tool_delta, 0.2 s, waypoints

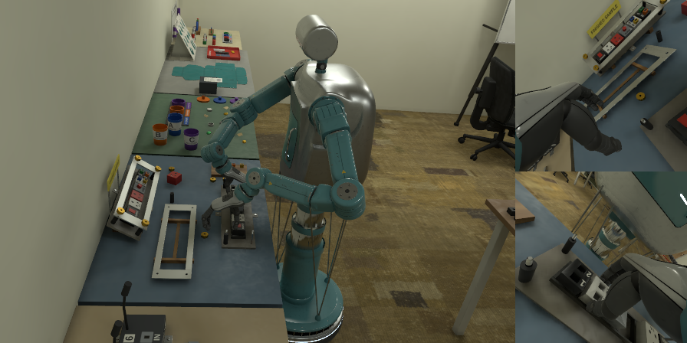R 9 984 1546, 1 100 -1, 100 0 8, 38, tips 14 19 124, 17 72 125, 3 72 125. L -35 900 1227, 0 100 0, 100 0 5, 73, tips 15 -3 124, 21 -91 126, 4 -91 125. Base. Camera 1023, 4 49 87, 100 -9 0

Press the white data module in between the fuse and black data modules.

R500500501500501500487t500502500i501499500m500500500 L500500500t500500500i500500500m500500500 B500500500
